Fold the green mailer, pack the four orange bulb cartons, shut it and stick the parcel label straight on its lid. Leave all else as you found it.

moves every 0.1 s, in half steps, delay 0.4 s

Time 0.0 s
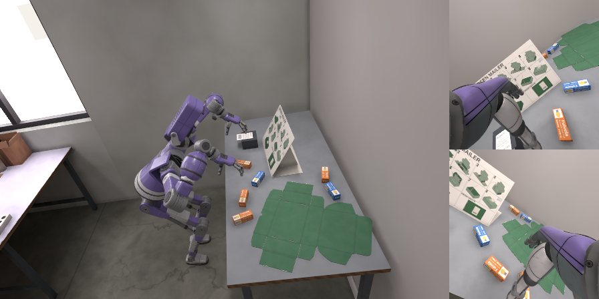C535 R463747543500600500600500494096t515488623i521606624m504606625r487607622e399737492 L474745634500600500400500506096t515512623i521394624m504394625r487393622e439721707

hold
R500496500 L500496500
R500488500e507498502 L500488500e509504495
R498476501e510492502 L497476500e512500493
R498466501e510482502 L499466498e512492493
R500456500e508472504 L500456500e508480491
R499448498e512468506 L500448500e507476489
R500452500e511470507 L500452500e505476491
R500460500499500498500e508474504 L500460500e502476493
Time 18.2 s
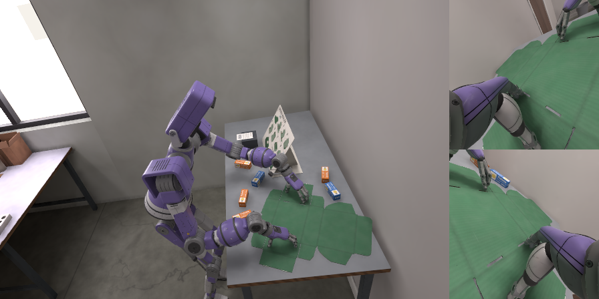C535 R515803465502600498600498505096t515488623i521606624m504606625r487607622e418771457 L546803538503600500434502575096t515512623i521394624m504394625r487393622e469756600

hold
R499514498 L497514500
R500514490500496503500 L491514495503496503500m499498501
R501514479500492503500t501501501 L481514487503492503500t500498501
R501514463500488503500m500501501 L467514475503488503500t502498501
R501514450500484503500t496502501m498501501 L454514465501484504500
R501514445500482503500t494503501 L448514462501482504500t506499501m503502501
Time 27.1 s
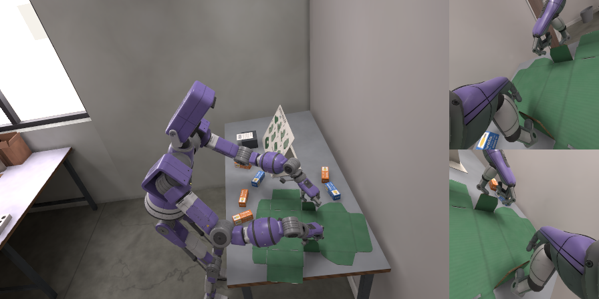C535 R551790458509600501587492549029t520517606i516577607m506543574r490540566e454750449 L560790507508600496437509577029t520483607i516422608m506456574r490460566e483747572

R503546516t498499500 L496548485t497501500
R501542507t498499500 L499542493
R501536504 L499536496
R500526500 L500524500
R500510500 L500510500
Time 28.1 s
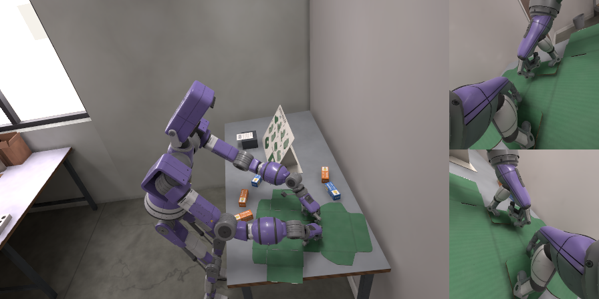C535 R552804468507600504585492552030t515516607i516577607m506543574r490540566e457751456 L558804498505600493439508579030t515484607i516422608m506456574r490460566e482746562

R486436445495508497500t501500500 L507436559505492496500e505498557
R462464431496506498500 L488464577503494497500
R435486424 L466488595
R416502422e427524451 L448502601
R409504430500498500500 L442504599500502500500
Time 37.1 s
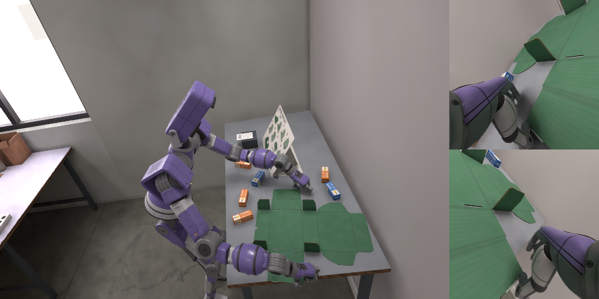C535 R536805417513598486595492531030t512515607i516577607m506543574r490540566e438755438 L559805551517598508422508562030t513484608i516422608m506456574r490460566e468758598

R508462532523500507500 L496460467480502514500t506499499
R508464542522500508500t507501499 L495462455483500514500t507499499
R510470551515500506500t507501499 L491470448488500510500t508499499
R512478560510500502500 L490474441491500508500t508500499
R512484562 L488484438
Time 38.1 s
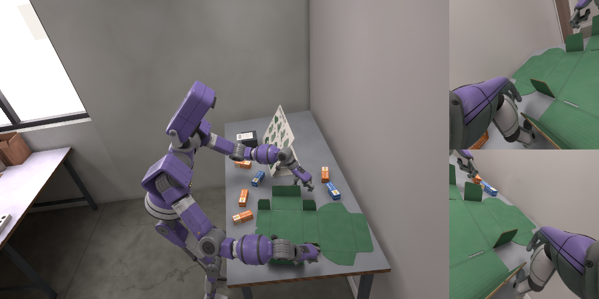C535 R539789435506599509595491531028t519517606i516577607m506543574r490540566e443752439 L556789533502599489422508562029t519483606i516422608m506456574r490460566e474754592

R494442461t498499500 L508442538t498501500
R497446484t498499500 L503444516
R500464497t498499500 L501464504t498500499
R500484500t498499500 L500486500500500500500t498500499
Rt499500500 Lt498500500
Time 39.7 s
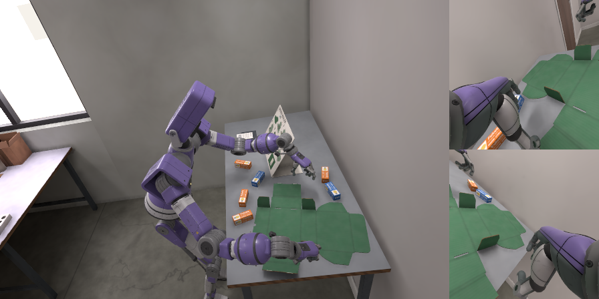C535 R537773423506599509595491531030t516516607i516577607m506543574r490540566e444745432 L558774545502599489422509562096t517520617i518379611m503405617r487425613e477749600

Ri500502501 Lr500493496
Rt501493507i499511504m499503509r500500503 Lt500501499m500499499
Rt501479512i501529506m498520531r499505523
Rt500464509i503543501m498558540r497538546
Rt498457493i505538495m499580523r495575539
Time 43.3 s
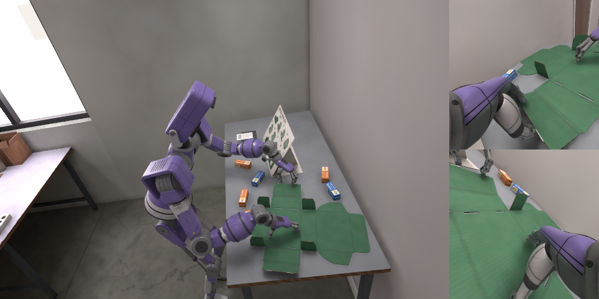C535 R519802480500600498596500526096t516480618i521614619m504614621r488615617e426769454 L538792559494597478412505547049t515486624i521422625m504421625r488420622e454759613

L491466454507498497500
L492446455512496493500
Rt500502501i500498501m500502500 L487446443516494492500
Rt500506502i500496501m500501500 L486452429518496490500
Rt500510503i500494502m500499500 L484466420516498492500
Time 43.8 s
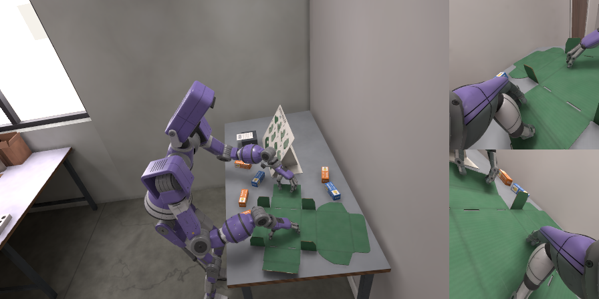C535 R520804480503600499596498526096t515480618i521614619m504613620r488615617e425769454 L534793545494597478412505547049t515485624i521422625m504421625r488420622e455762607

Rt500512504i500494502m500498501 L483480413515500493500
Rt500515505i500493503m500497502 L482496411513500494500
Rt500518505i500492503m500496502 L482514414512500496500
Rt500517505 L484508430509504495500
Rt500513504i500496502 L496460470503514497500
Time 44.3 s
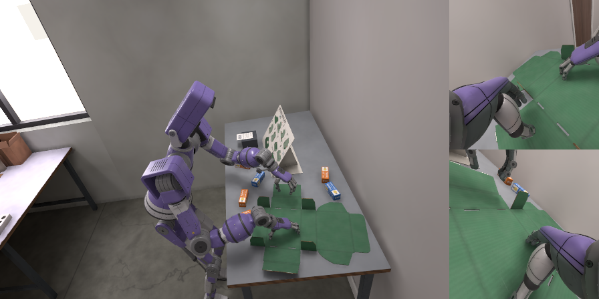C535 R520804480502600498596499526096t515481618i521610621m504614619r488615617e425769454 L530782528502600492411506545049t515485624i521422625m504421625r488420622e461764594

Rt500509502i500498500m500498501 L503414500502526499500
Rt500506502i500500499m500499501 L504392512503532500500
R497508497t500504501i500501499 L501406504504532502500
R497478497t500502501i500501500 L497446490504524502500
R498440494t500502501 L494486474504518502500
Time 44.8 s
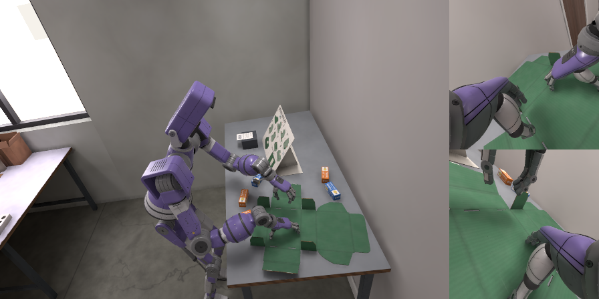C535 R520804480501600498596499526096t515483620i521609622m504613620r488615617e426769454 L527775515505600498415506553049t515485624i521422625m504421625r488420622e466762585

R497402493t500495498i500504499m500501500 L489502465504520499500
R481394490506502501500e514488486 L487504459504522499500
R449418482514506504500 L485506456503524500500
R419444476522508505500 L486506455503524500500
R398464470528510506500 L485510453503524497500e516486487
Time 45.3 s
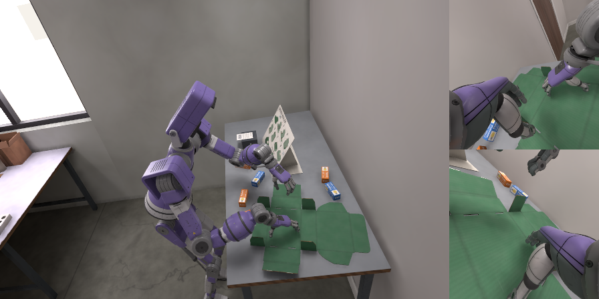C535 R519793479501600498596500526096t515484620i521611621m504613621r488615617e428767452 L526763512505600501429503570049t515485624i521422625m504421625r488420622e475756582

R389476469531512506500 L485516453503522497500e516484492
R389482469532512508500 L487532459503518500500e508492491
R388484470532512508500 L488546460503514500500e505494496
R387486468532512508500 L492560471e500500503
R388496473533512506500e377490523 L496564480
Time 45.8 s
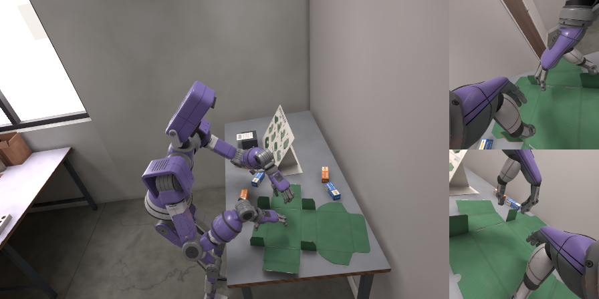C535 R499778473498598517598498519096t515480618i521614620m504614620r488615617e413768446 L523766500506600503445501584049t515485624i521422625m504421625r488420622e478753578

R392516482536512507500e374490548 L496568485
R400536491538514505500e376484570 L496568488497502500500
R403556499539514504500e385478583 L499570493
R423568506535514502500e413480584 L499568498500500500500
R455576518530512502500 L499560498
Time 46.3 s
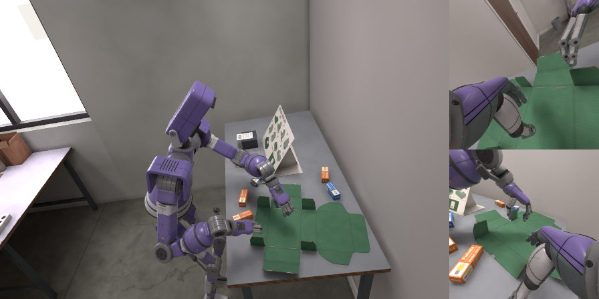C535 R470776468497589545600499508096t515480618i521614620m504614620r488615617e381766450 L521780493506600504451499587049t515485624i521422625m504421625r488420622e477754577

R485574525523508502500e475494536 L500552500
R510556528513506503500e495498507 L500542500
R516534520e503502500 L500528500
R513514513500502500500 L500514500
hold
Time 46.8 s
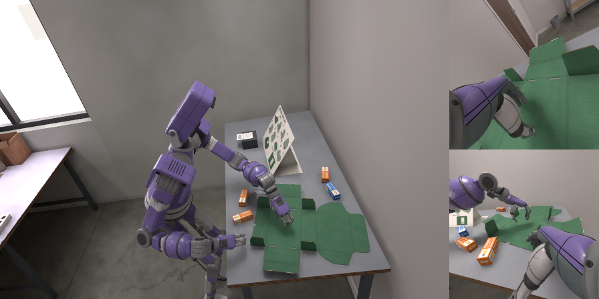C535 R455792472503572569600499497096t515480618i521614620m504614620r488615617e362763468 L520796492506600504451500587049t515485624i521422625m504421625r488420622e472758577

R500500500 L500500500
hold
hold
L500508500
L500516500
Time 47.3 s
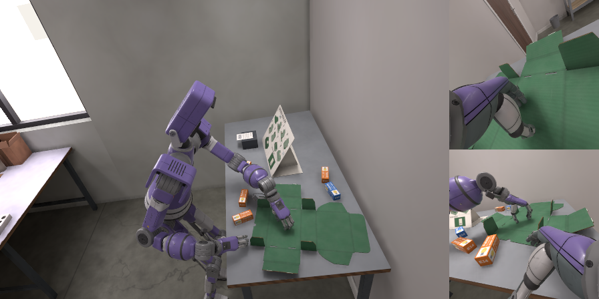C535 R457796475503571570600500495096t515480618i521614620m504614620r488615617e363763468 L520800492506600504451500587049t515485624i521422625m504421625r488420622e471759577

L500522500
L500520497
L499516486500498500500
L500516472501494502500i500497500
L499516464501492502500
L501512466501492502500t503494500i501493501
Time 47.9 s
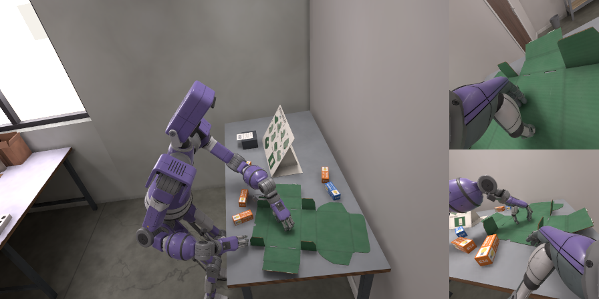C535 R457796475503571570600500495096t515480618i521614620m504614620r488615617e363763468 L521802492507600503451501587049t515486624i521423625m504421625r488420622e470760576

L499504480i501496501m500501500
L498492491t503489500i501499501m500503500
L499478498t502487498i500502500m500504499
L502466499t500501500i500496500m500499500
L500476500
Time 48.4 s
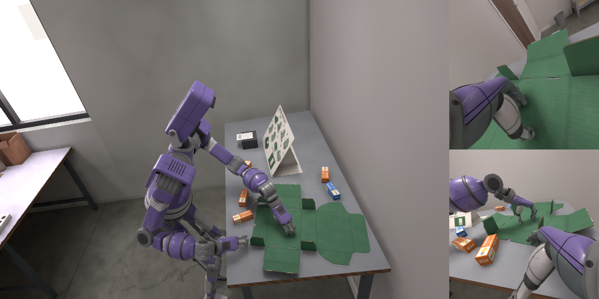C535 R457796475503571570600500495096t515480618i521614620m504614620r488615617e363763468 L521802485506600504447500585048t514487624i521427624m504421625r488420622e470759569

L500490500
hold
hold
R487484503 L500484503
R478462505 L499466506500502500500
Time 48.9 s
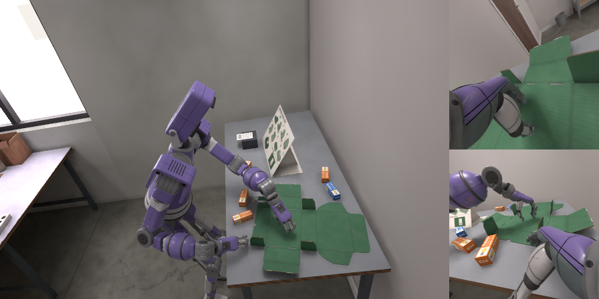C535 R457796475503571570600500495096t515480618i521614620m504614620r488615617e363763468 L521798485506600504447500585047t515484624i521422625m504421625r488420622e471758569

R480430504 L499442511
R491406502 L499430514500504500500
R509396498494498499500 L500420516
R531404493489496499500e539508437 L500420516500504500500
R559436483480492498500e576520420 L500420516
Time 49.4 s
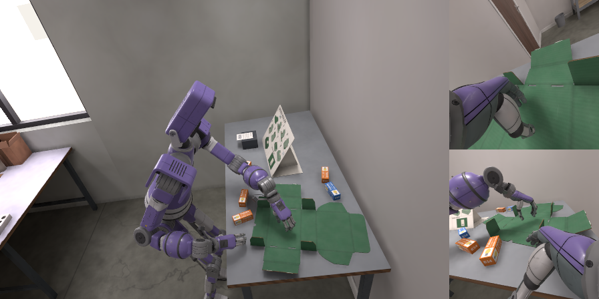C535 R454789475504571570600500495096t515480618i521614620m504614620r488615617e359760468 L521791486506600504447500585048t515485624i521421625m504421625r488420622e473757570

R582468477472488497500e603522411 L501422517
R595492471465486495500e614514412 L503428529498500501500e528470521
R594500473465486495500e610502426 L504442543498496504500e523474538
R593502475465488495500e609496437 L508468563497490505500e507490553
R592502474463488496500e608490448 L508494573494484505500
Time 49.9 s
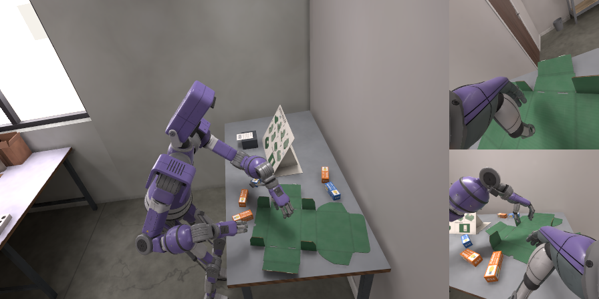C535 R464770472501580560600499501096t515480618i521614620m504614620r488615617e372762450 L520770490506600503449500586048t515485624i521421625m504421625r488420622e479752572

R592504474463488496500e604486459 L510514579492482506500
R597504473462486495500e604482469 L512518581492480506500
R593504475464486493500e596482481 L512522578494480508500
R595506477464486493500e593482491 L513524580494480508500
R588514498468488495500 L512522578492482506500
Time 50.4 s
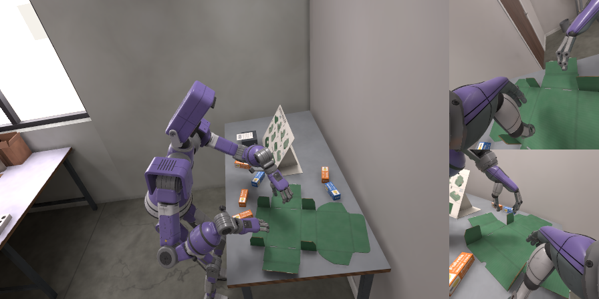C535 R488771464498595531599498513096t515480618i521614620m504614620r488615617e401761434 L522764506503600499441502581048t515485624i521421625m504421625r488420622e479750586

R586524523471490496500 L512522581492480506500
R564534559482494497500 L512522581492480506500
R540542584 L512522578494482505500
R524558589499498498500 L510522579492482506500
R515572575 L509522578492480506500
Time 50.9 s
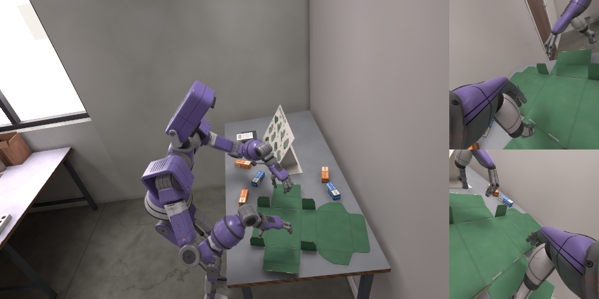C535 R512774460499600501597501525096t515480618i521614620m504614620r488615617e425757433 L525769526497600492428504569048t515485624i521421625m504421625r488420622e470754602

R508584548 L510520572495482507500
R503584526 L508518563497484505500
R500570510 L506514549495488504500
R501552504 L506510536497490503500
R501536502 L504506520
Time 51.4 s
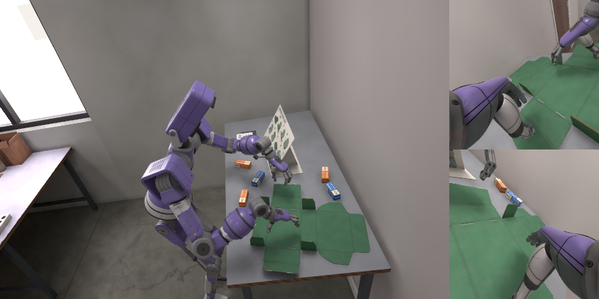C535 R519790478499600498596501526096t515480618i521614620m504614620r488615617e430764446 L528775546494599485417503556048t515485624i521421625m504421625r488420622e460753616

R500526500
R500524500 L500500500
R500522500
R497518500
hold
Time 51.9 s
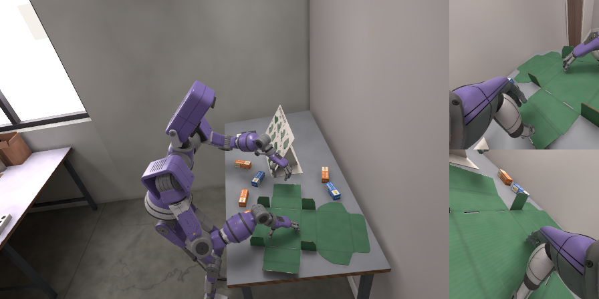C535 R519803480500600498596501526096t515480618i521614620m504614620r488615617e427766449 L529777554493598483413503550048t515485624i521421625m504421625r488420622e457752620

R500514490m501501502
R501514479498496504500
R502514465498494504500t500499500m500502502
R505514455499492506500
R504514458499494506500t497500501
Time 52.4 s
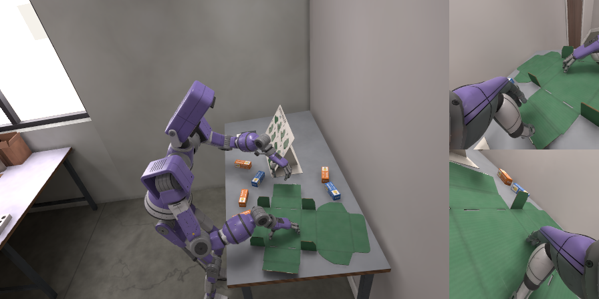C535 R520804479502600499596498526096t516480618i521614620m504613620r488615617e426766449 L529777554493598483413503550048t515485624i521421625m504421625r488420622e457752620

R502514465498496504500m497496502
Rt496502501m496494502
Rm496493502
Rt496503500m496492502
Rt496504501m496491503
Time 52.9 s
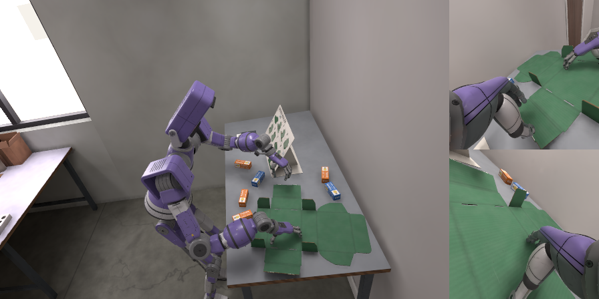C535 R521804472502600499595498532096t518477618i521614620m507620620r488615617e426764444 L529777554493598483413503550048t515485624i521421625m504421625r488420622e457752620

Rt496504501m496490503
R497512493t497505501m496490503
Ri500499500m497489503 L508510506498500501500
Rt498505501m497488503 L519524520496498501500
Rt499504501 L532542536493496501500
Rm499488504 L544560547492494499500
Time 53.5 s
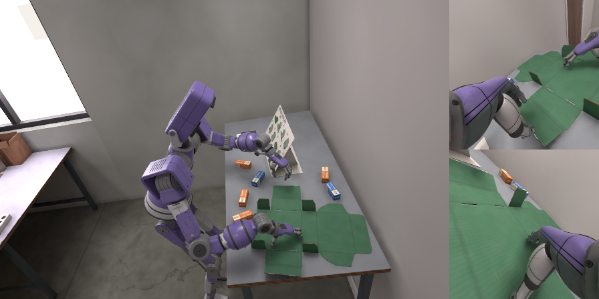C535 R521804471503600499595498532096t515478618i521614620m504619620r488615617e426764443 L529777554493598483413503550048t515485624i521421625m504421625r488420622e457752620

Rt500504502 L540574542493496501500
Rm500488504 L528580528493498501500
Ri500501500 L514574511494498502500
Rt499503501 L506566501496498501500
Rm500491502 L500544487
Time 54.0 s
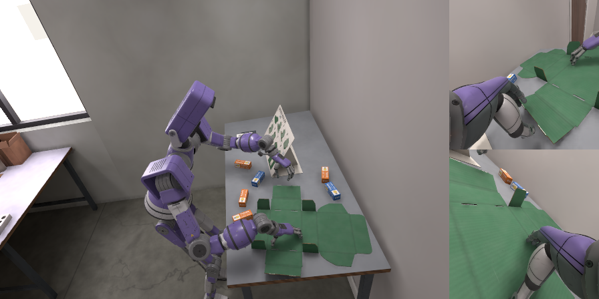C535 R521804471503600499595498532096t515480618i521613620m502615620r488615617e426763443 L536787562493597477412505547048t515485624i521421625m504421625r488420622e455753621

Rm500493502 L497518477500500500500
Rm501494502 L496498473
Rt500502501 L498484476
Rm501496502 L498478481
L498478481i500500501
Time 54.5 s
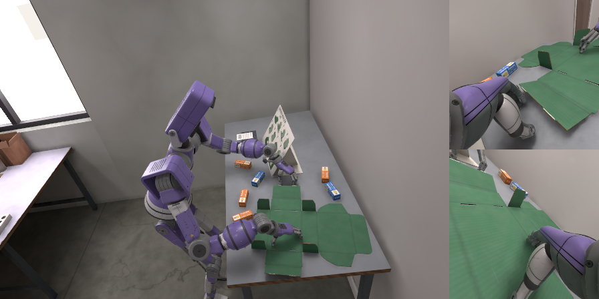C535 R521804471503600499595497532096t515481619i521614620m503611621r488615617e426763443 L538802563492596473412506546048t515485624i521421625m504421625r488420622e453757617

Rt500501500m500497502 L498480481
L496482480
Rm500498502 L495496465
Rm501499502 L490518441i501500500
Rt501500500m501499501 L489522439
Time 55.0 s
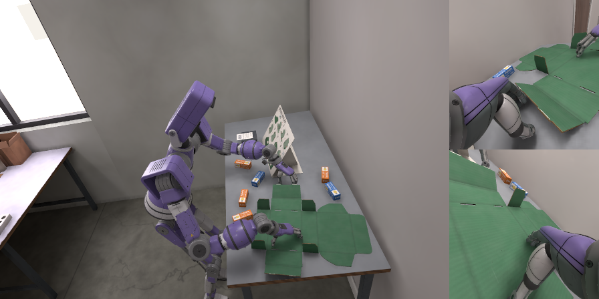C535 R521804471503600498595498532096t516481619i521614620m504611621r488615617e426763443 L537798557492596473411506546049t515485624i521421626m504421625r488420622e454757616

Rm501500501 L492504462502500499500
Rt501499500 L498478478505498496500i500500499
Rm500501501 L497462477507496497500
L493450467512496496500
Rm500502501 L491446454515496493500
